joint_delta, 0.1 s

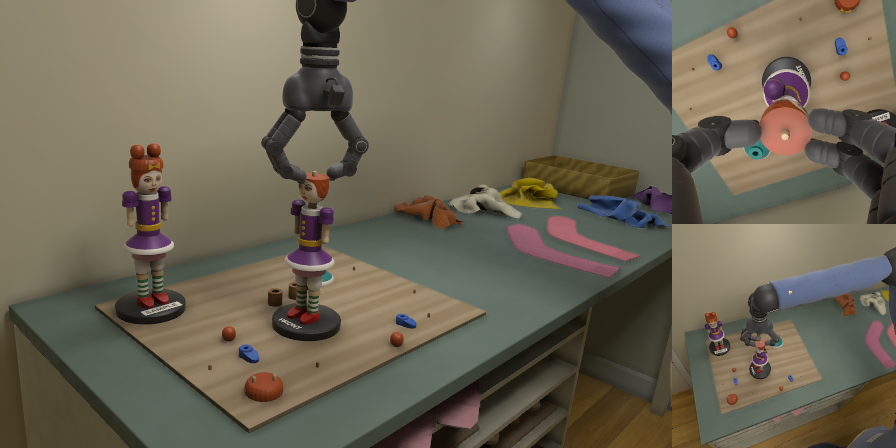R joints 134 10 -117 94 -70 42 124, 739 55 270, -1 -1 -100, 70 72 -2, 38, tips 0 -31 159, 15 30 160, -15 30 160. Torso joints 512. Camera 290 885 488, 42 -86 -30, -89 -46 6

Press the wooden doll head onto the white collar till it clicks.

R495501501503502494503485t500515494i500488495m500488496
